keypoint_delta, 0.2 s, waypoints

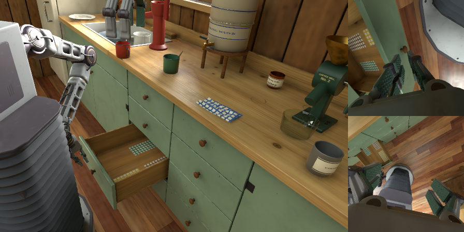R -97 142 568, 0 100 0, -13 0 -99, 112. L -407 887 904, 26 94 20, -75 33 -58, 20. Camera 1366, 4 54 84, 100 -8 0

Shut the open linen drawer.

L500539500503499502503498502
